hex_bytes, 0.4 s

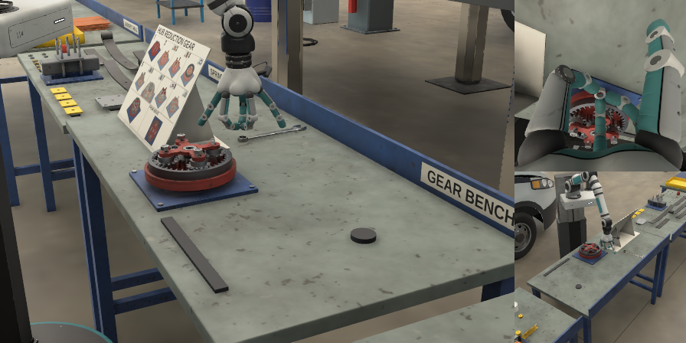R -46 487 1515, 1 100 0, -10 1 -99, 15, tips 0 -15 132, 95 -31 143, 9 13 132, -9 12 132, -101 -33 139. Base. Camera 584, -1 37 93, 100 2 0

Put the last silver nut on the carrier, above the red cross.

633B1A7397FB7FFB16FFF800800800800800800800800800800800800800800800800800800
